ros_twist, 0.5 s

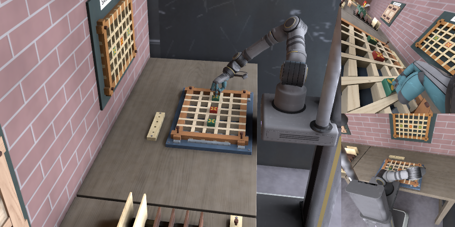R 396 -157 48, 19 28 -94, 74 59 32, 0, tips 18 37 67, 14 40 105, 5 37 63. Base. Camera 284 1618 1072, 16 -83 -54, -98 -18 -2

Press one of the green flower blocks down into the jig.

twist: {linear: {x: -0.002, y: -0.003, z: -0.029}, angular: {x: 0.00, y: 0.00, z: 0.00}}
gripper: {position: 0.000}
thumb: {thumb_x: 0.000, thumb_y: 0.000, thumb_z: 0.000}
index: {index_x: 0.001, index_y: 0.003, index_z: 0.001}
middle: {middle_x: 0.000, middle_y: 0.000, middle_z: 0.000}
cmd_vel: {linear: {x: 0.000, y: 0.000}, angular: {z: 0.000}}
